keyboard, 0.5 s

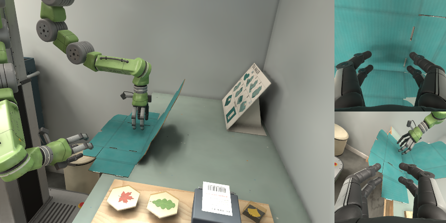R -266 487 735, 42 32 85, 71 -70 -9, 39, tips 19 -28 147, 18 28 146, -18 27 146, -18 -28 146. L -88 519 1022, 3 100 -1, 11 1 99, 84, tips 18 51 146, 18 -50 147, -18 -50 147, -18 50 147. Base. Camera 1381, 3 41 91, 100 -7 0

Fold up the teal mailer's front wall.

R> a46 f40 w28 i6 q5 l17 L> f1 s7 e3 l1
